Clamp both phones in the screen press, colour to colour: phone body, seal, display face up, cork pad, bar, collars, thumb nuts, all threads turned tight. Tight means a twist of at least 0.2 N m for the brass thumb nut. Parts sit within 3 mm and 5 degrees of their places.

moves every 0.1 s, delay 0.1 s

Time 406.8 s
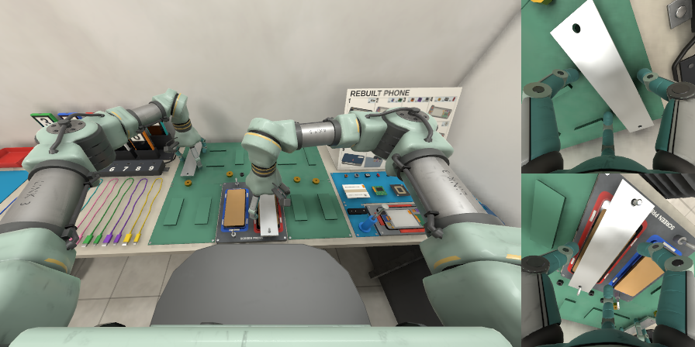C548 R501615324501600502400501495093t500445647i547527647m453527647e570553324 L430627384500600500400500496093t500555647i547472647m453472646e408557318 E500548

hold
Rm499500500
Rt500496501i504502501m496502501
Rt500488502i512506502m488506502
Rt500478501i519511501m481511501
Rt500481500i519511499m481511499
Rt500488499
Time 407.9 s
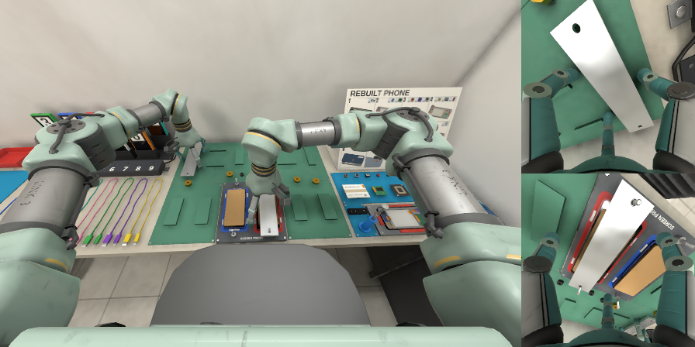C548 R501615324501600502400501495142t500417647i570541647m430540647e570553324 L430627384500600500400500496093t500555647i547472647m453472646e408557318 E500548

Rt500513500i490494500m510495500 Lt500488500i490506500m511506500
Rt500512500 Li490506500
Rt500509499i491495499m508495499 Lt500489500i490506500m510506500
Rt500506499i491495499m508495499 Lt500501500i490506500m510506500
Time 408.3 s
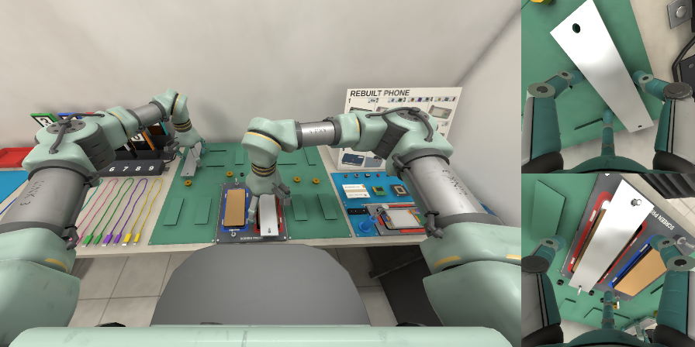C548 R501615324501600502400501495124t500430647i561535647m439536647e570553324 L430627384500600500400500496073t500545647i539477647m462478646e408557318 E500548

Rt500505500i491495500m509495500 Lt500499500m507504500
Rt500505500i490494500m509494500 Lt500493499i495504499m505504499
Rt500507500i490494500m510494500 Lt500483497i491507497m509507497
Rt500508500i490494500m509494500 Lt500479495i487510495m514510495
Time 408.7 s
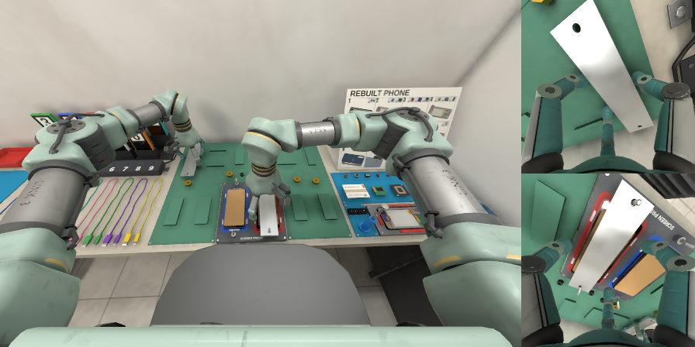C548 R501615324501600502400501495103t500437647i550529647m449529647e570553324 L430627384500600500400500496064t500545647i532480647m468480646e407557318 E500548

Rt500508500i490494500m510494500 Lt500481495i487511495m513511495
Rt500508500i490494495m510494497 Lt500479495i487514495m513514495
Rt500508500i490494492m510494494 Lt500481495i489515495m510515495
Rt500508500i489494487m510494489 Li486512494m514512494
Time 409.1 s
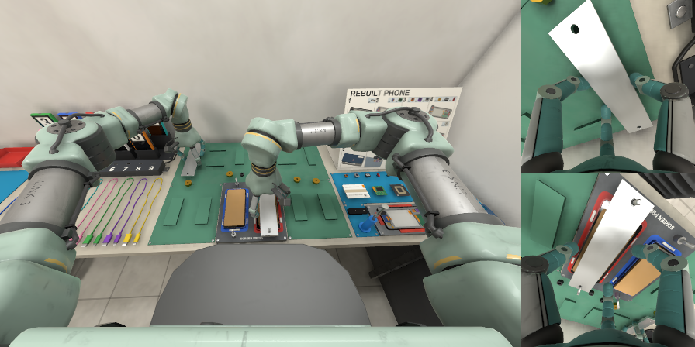C548 R501615324501600502400501495077t500447646i537521644m461522645e570553324 L430627384500600500400500496058t500542647i528480646m472480645e408557318 E500548

Rt500511497i489494490m511494488
Rt500512493i490494494m510495492
Rt500512490i491495498m510495496
Rt500512489i495497499m508495499
